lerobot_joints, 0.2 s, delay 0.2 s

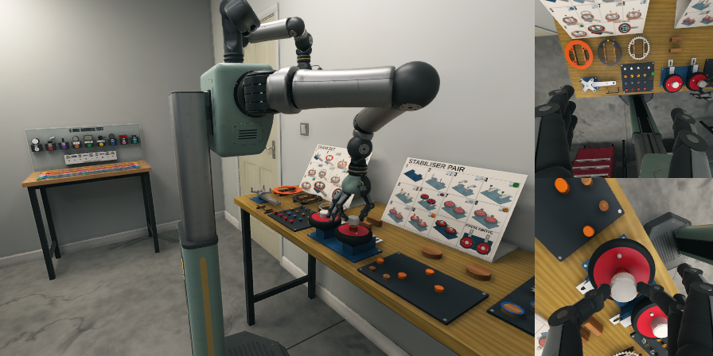R joints 92 53 -113 128 -72 -9 4, 375 -235 126, -4 2 -100, -93 36 4, 32, tips 0 -26 144, 23 78 145, 0 24 146, -23 77 145. L joints -19 146 51 110 -82 54 -120, 431 224 529, 0 0 -100, 0 -100 0, 126, tips 0 76 145, 23 -74 147, 0 -74 147, -23 -74 147. Torso joints 872. Base. Camera -208 -980 495, 34 91 -24, 93 -36 -3
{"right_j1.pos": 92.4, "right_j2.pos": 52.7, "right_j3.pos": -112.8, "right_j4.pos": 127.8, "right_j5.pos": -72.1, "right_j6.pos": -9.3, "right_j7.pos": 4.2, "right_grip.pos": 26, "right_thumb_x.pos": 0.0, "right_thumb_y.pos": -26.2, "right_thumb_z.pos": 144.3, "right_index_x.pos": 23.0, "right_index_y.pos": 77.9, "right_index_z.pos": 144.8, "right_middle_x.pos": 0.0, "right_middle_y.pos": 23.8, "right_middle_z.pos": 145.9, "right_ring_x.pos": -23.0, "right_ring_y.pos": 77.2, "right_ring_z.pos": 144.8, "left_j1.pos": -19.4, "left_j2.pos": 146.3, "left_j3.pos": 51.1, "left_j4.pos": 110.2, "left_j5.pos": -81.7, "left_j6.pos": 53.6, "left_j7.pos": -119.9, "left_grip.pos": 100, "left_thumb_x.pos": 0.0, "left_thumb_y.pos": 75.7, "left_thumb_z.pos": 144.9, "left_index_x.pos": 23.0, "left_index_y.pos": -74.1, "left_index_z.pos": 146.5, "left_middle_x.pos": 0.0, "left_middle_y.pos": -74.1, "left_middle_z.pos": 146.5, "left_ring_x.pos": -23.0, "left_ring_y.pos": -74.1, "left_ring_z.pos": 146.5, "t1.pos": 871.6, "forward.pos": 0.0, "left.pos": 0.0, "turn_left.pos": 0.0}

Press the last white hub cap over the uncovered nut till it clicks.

{"right_j1.pos": 91.0, "right_j2.pos": 52.7, "right_j3.pos": -113.3, "right_j4.pos": 126.7, "right_j5.pos": -71.0, "right_j6.pos": -10.6, "right_j7.pos": 2.8, "right_grip.pos": 14, "right_thumb_x.pos": 0.0, "right_thumb_y.pos": -5.8, "right_thumb_z.pos": 136.8, "right_index_x.pos": 23.0, "right_index_y.pos": 77.5, "right_index_z.pos": 145.0, "right_middle_x.pos": 0.0, "right_middle_y.pos": -6.8, "right_middle_z.pos": 133.1, "right_ring_x.pos": -23.0, "right_ring_y.pos": 77.9, "right_ring_z.pos": 144.6, "left_j1.pos": -19.4, "left_j2.pos": 146.3, "left_j3.pos": 51.1, "left_j4.pos": 110.2, "left_j5.pos": -81.7, "left_j6.pos": 53.6, "left_j7.pos": -119.9, "left_grip.pos": 100, "left_thumb_x.pos": 0.0, "left_thumb_y.pos": 75.7, "left_thumb_z.pos": 144.9, "left_index_x.pos": 23.0, "left_index_y.pos": -74.1, "left_index_z.pos": 146.5, "left_middle_x.pos": 0.0, "left_middle_y.pos": -74.1, "left_middle_z.pos": 146.5, "left_ring_x.pos": -23.0, "left_ring_y.pos": -74.1, "left_ring_z.pos": 146.5, "t1.pos": 871.6, "forward.pos": 0.1, "left.pos": 0.1, "turn_left.pos": 0.0}
